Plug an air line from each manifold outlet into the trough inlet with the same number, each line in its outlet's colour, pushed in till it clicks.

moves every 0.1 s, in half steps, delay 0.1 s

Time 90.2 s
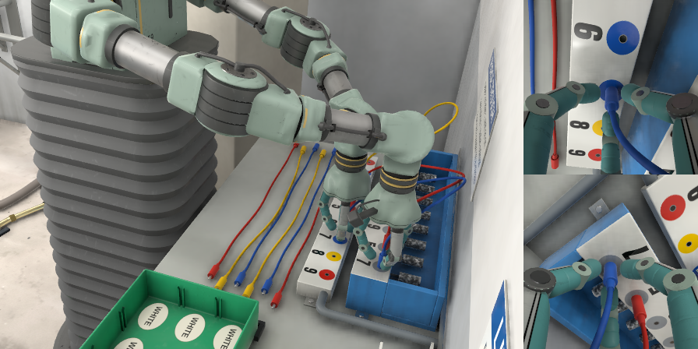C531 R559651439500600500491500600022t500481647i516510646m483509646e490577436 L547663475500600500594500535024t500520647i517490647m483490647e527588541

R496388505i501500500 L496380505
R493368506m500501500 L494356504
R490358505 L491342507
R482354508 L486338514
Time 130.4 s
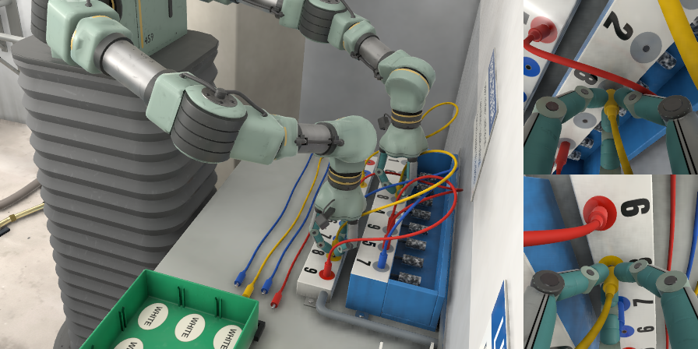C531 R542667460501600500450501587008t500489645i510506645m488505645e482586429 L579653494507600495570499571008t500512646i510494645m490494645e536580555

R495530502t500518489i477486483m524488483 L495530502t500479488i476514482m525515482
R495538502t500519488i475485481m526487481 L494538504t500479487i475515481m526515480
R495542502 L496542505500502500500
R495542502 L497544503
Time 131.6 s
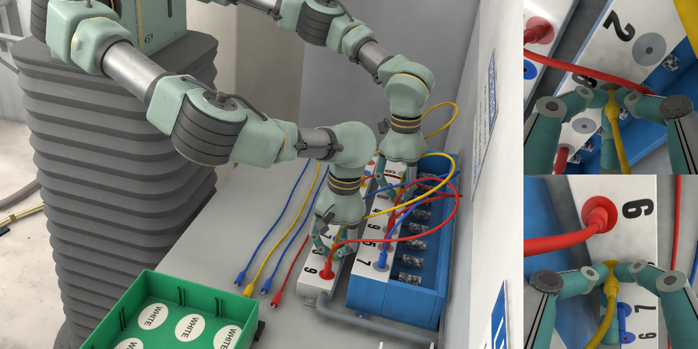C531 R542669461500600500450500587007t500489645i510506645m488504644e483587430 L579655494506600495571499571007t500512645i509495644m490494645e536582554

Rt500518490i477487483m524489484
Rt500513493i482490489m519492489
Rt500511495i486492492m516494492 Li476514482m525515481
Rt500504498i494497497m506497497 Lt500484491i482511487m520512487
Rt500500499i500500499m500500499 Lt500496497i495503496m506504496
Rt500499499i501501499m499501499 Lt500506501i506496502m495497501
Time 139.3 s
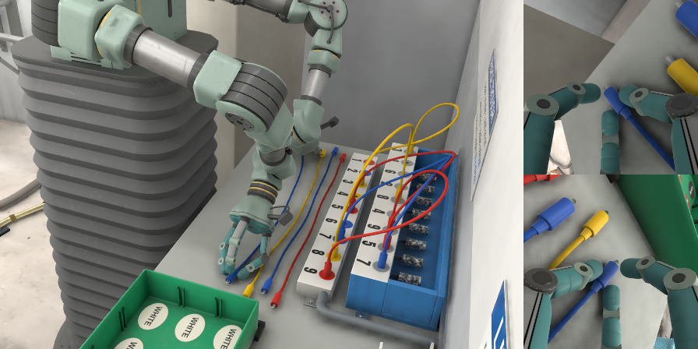C531 R493677454467559426409460508018t500484647i515509646m485509646e498587456 L536677587511559580582540459018t500516646i515491647m485490647e541587581

Rt500501500i500499500m500499500 Lt500499500i496502498m502502499
Rt500502499i497498499m503497498 Lt500498499i495503498m504504498
Lt500498499i495503498m505504498
Rt500503499i497498499m504496498
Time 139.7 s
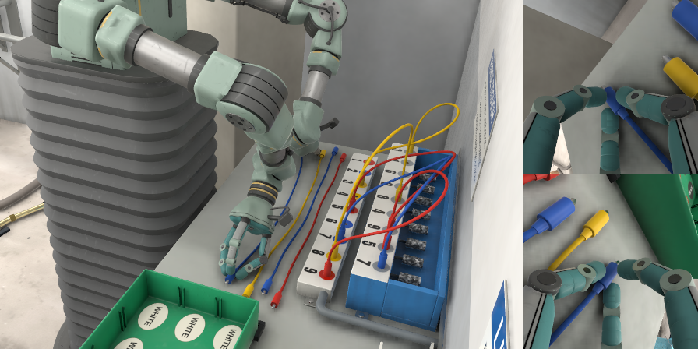C531 R493677454467559426409460508014t500486646i513507646m487509646e498587456 L536677587512559580582540459011t500514646i510494645m487491646e541587581

Ri498499499 Lm503503498
R498500499
hold
hold
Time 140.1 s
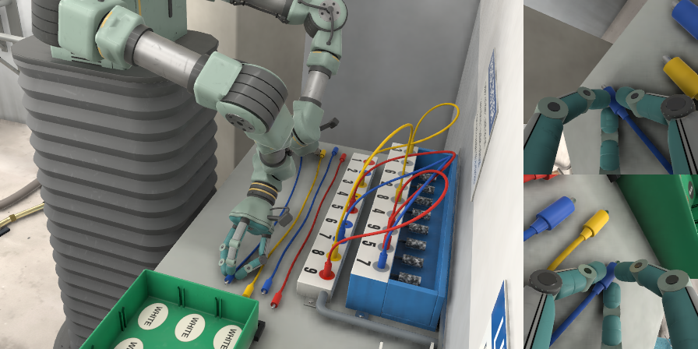C531 R493677454467559426409460508012t500487646i511506645m487509646e498588456 L536677587512559580582540459010t500514646i508495645m488491646e541587581

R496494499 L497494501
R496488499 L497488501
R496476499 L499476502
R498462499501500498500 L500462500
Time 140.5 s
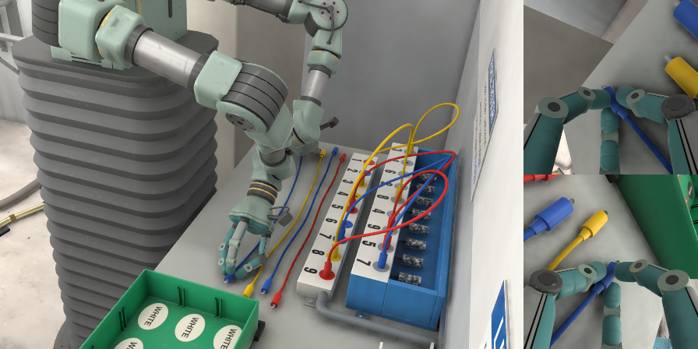C531 R493676453467559426409460508012t500486646i511506645m487509646e498586455 L536676587512559580582540459010t500515646i508495645m488491646e542586582

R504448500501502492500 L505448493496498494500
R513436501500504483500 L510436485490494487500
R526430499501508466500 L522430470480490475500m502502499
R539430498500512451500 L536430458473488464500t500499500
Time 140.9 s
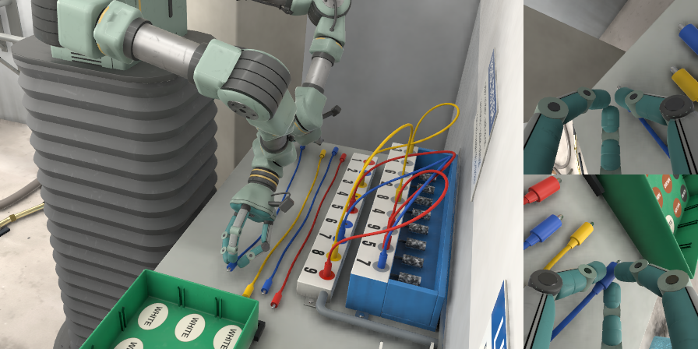C531 R495666454471562427406468510012t500486646i511506645m487509646e499577452 L538666585513562577585533459007t500513645i508495645m490494645e543577584

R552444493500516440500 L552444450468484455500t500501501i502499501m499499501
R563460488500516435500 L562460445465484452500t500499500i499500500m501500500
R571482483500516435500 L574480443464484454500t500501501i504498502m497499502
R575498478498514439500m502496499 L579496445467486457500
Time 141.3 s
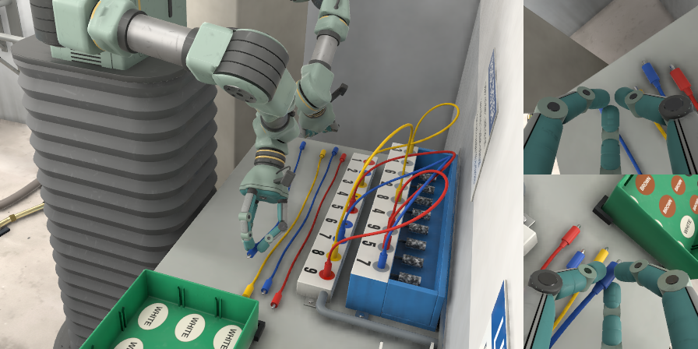C531 R506659452489569429402504519012t500486646i511506645m487509646e497570446 L549659575525571565593500464007t500513646i509495645m490494645e544570588

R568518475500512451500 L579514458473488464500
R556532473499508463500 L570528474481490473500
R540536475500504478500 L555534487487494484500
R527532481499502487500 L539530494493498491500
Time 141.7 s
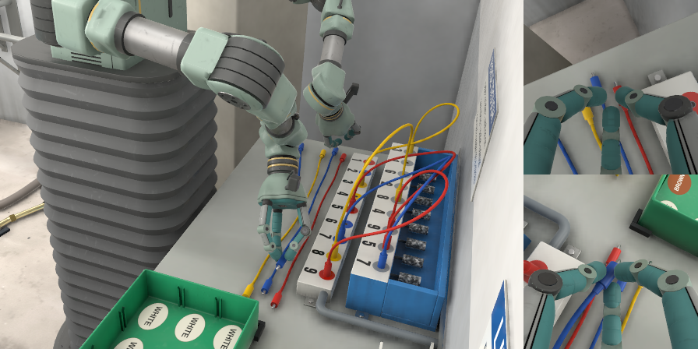C531 R517664447502570429407528525012t500486646i511506645m487509647e495573443 L562663569534574558594480472011t500514647i512493646m488493646e544573589

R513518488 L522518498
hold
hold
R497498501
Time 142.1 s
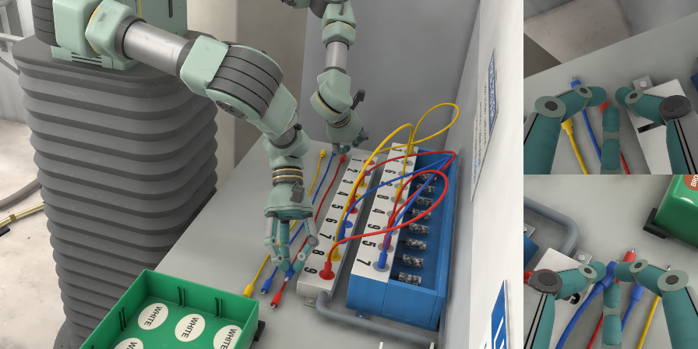C531 R519666446503570428408530525012t500486646i511506645m487509647e495575443 L565666569535575557593478472012t500514647i512493646m488493646e544575588

hold
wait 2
L480496507500504506500t500506500i506497500m495497500
L461496517498508516500
L434496532498514527500m496497500
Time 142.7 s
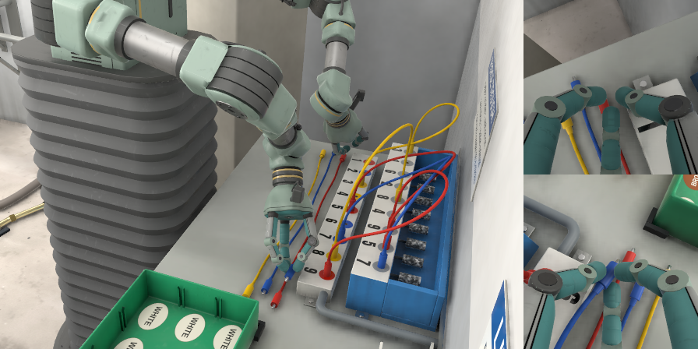C531 R519666446503570428408530525012t500486646i511506645m487509647e495576443 L564666569534575556593479471017t500517647i514492646m486492646e544575590

Rm502495498 L415496542496518537500
L401496549497522542500
L398496552495522545500
L396496552495522545500
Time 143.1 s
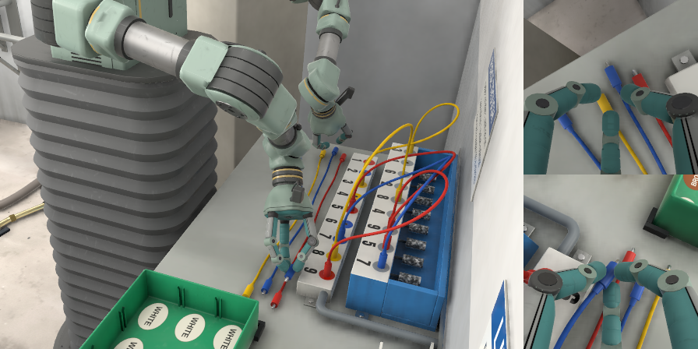C531 R519666446503570428408530525012t500486646i511506645m487508646e495576443 L549666576524583551592498461024t500520647i517490647m483490646e543573602

L401496549496522543500
L415496542496520537500
L434498532497516529500
L459498518
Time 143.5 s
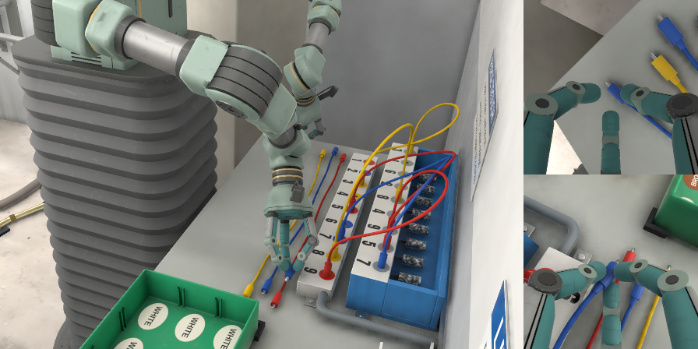C531 R519666446503570428408530525012t500486646i511506645m487508646e495576443 L533666584509588547584519449024t500520647i517490647m483490647e541572612

hold
L493496502501500503500
hold
hold
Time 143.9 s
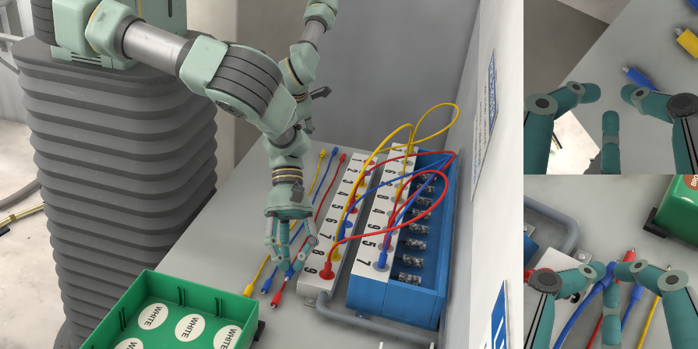C531 R519666446503570428408530525012t500486646i511506645m487508646e495576443 L529666586505588547581523447024t500520647i517490647m483490646e541572613

L505508498
L512520496
L522536494
L526546493
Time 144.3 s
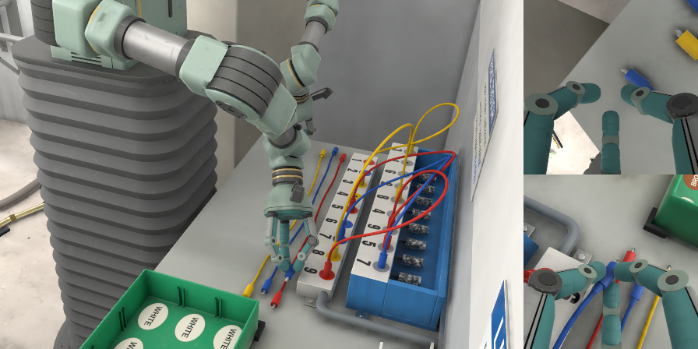C531 R519666446503570428408530525012t500486646i511506645m487508646e495576443 L531668586505588547581523447024t500520647i517490647m483490646e541574612

L522544494
L512536496
L503524497509500499500
L495516496518498498500
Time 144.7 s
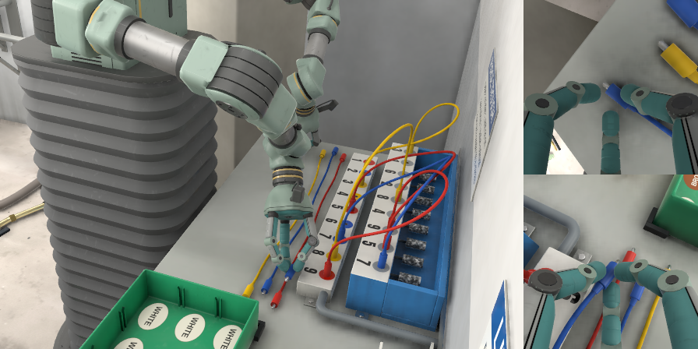C531 R519666446503570428408530525012t500486646i511506645m487508646e495576443 L535676585505588547581524447024t500520647i518490647m483490646e541579610

L490508494534496496500
L486504492543494495500
L484504492551494496500t500502501
L486504492550494498500
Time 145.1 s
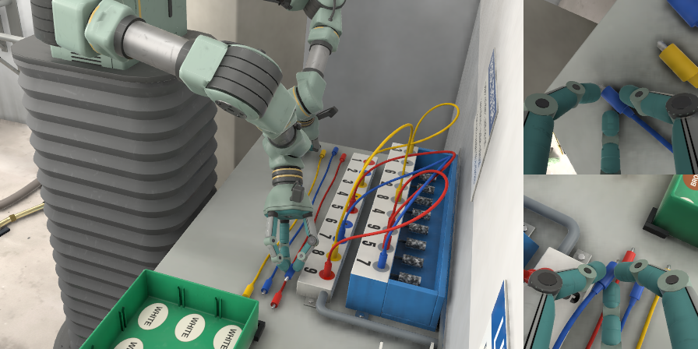C531 R519666446503570428408530525012t500486646i511506645m487508646e495576443 L534677584505577563583531454022t500518646i518490647m484490646e542583593

L489504496541496499500t500503502m499500501
L494504498530498499500t500499501i496502500m502502500
L496504500518500498500t500497501m503502500
Lt500497501i496502500m504503500
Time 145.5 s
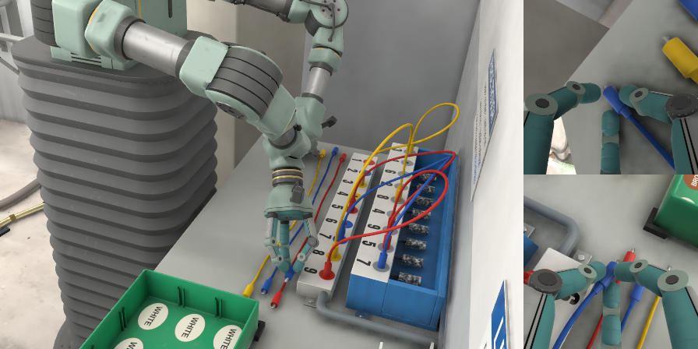C531 R519667446503570428408530525012t500486646i511506645m487508646e495576443 L533677583505561579585540465019t500517646i516491647m485491646e541587580

Lt500499500i497501499m502502499
Lt500499499i497502498m503503498
Lt500497499i496502498m505504498
Lm504504498
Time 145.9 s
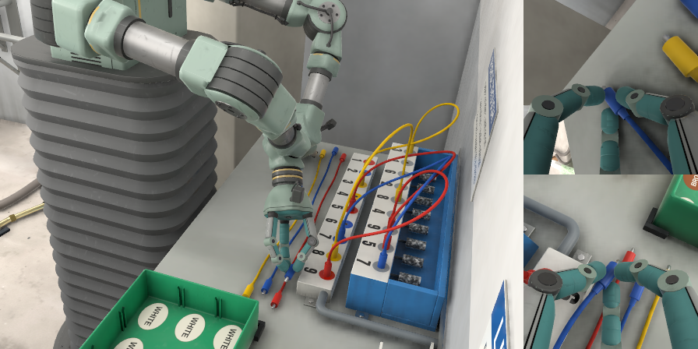C531 R519666446503570428408530525012t500486646i511506645m487508646e495576443 L533677583505559581585540465014t500514646i512493645m487491646e541588579

hold
L497496503
L497486503
L499474504
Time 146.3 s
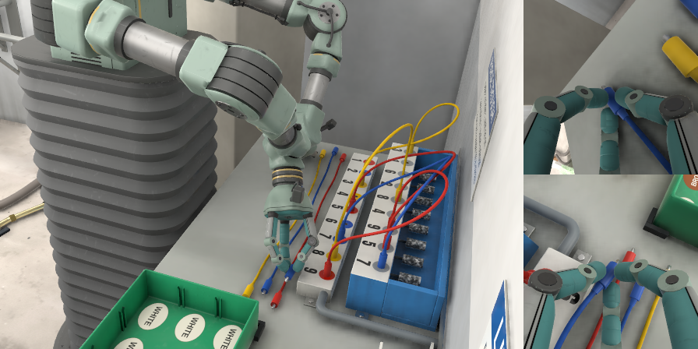C531 R519666446503570428408530525012t500486646i511506645m487508646e495576443 L533677583505559581585540465011t500514646i510494645m487491646e541588579

L502458501
L506444496496498494500
L519432484488496482500
L536424473478492468500
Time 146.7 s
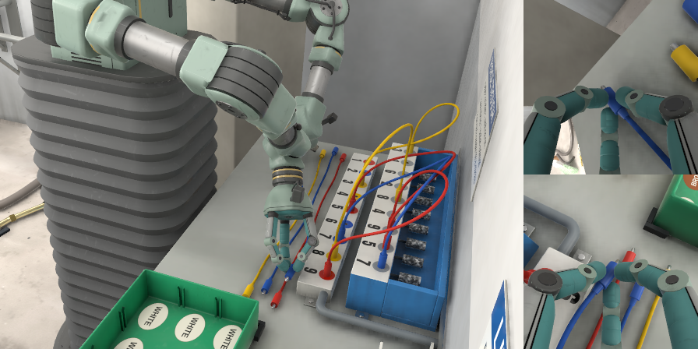C531 R519666446503570428408530525012t500486646i511506645m487508646e495576443 L534670583506560580586538465011t500514646i510494645m488491646e543580581

L558430461470490456500
L574444454464490449500
L589468449463490447500
L597490450465490447500m502505499
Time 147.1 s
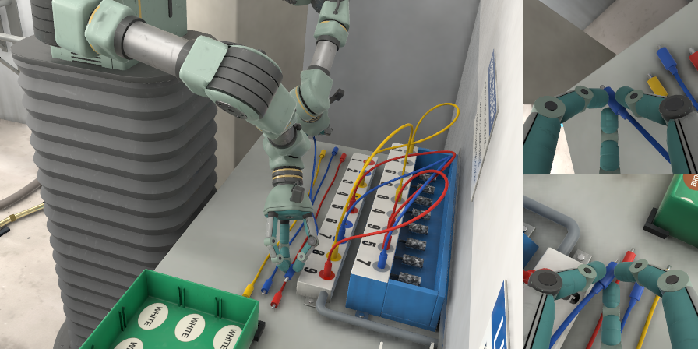C531 R519666446503570428408530525012t500486646i511506645m487508646e495576443 L544660576519570569593509466011t500514646i510494645m488491646e544570586

L594514462471492459500
L581530474479494470500
L562534485488498482500
L543528493494498489500
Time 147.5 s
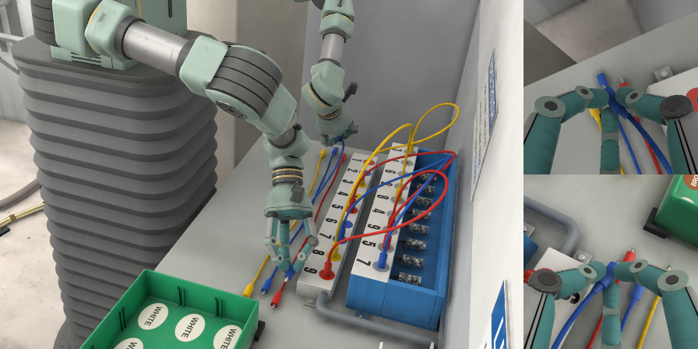C531 R519666446503570428408530525012t500486646i511506645m487508646e495576443 L561663569532575558594482471011t500514647i510494645m487492647e544572588

L523516496
hold
hold
hold
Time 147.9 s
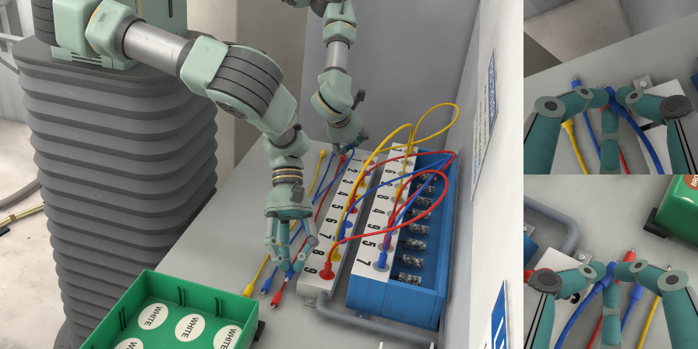C531 R519666446503570428408530525012t500486646i511506645m487508646e495576443 L565666568534575557594478472011t500514647i510494645m487492647e544575587

hold
L497498501
hold
L497498503
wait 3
R503502499503500499500 L501502498
R506508496t500502499m502496498 L503508497498502499500m502504498
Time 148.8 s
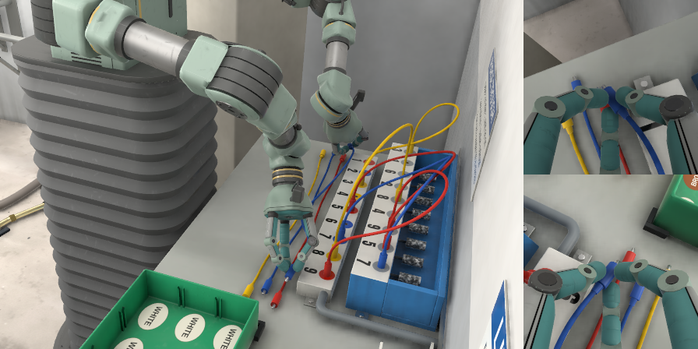C531 R519666446503570428408530525012t500486646i511506645m487508646e495576443 L565666569534575557594478472011t500514647i510494645m487492647e544575587

R511514494i501501500 L509516495t500498499
R514518492 L511520494i500500501m501504499
R513518494m501497499 L513520494
R510516495 L511518494
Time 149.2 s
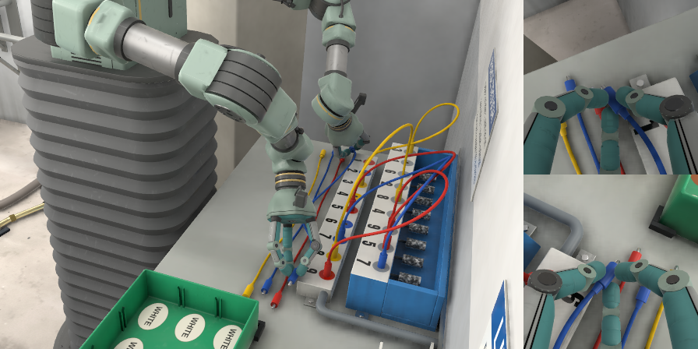C531 R521669445503570429408530526013t500486646i512507645m487508646e495578443 L567669568535575556593478472012t500515647i510494645m487492646e543577587

R508512497 L510514495m501503499
R507508498 Lm501501499
R497494501m502499500 L498496499i496503498m502501499
R487482506m502500499 L488484502
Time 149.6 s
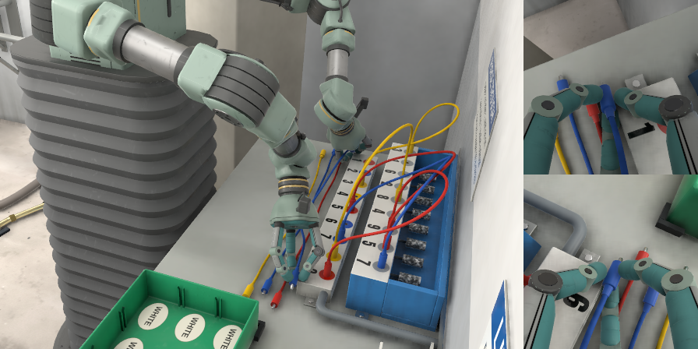C531 R522671445503570429408530526014t500487646i515509646m487507646e495580444 L568671568535575557593477472014t500512645i515491648m488493646e543579586

R480472507 L483474504
R478470506i498499500 L480470507
R481478505 L483476506
hold
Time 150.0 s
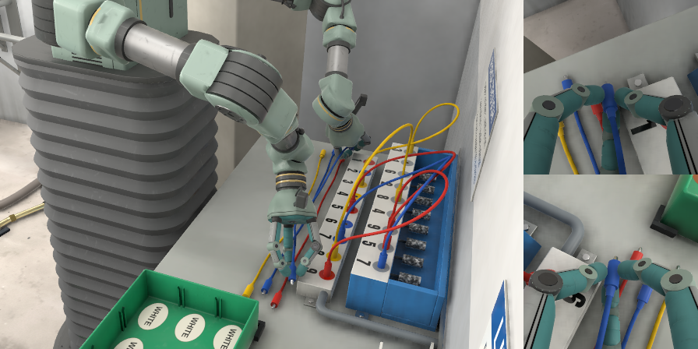C531 R520668446504571429408530525013t500487646i514508646m487507646e494576443 L566667568535575556593478471013t500513646i514492647m488494646e544575588

hold
hold
R500498500i498499499
hold
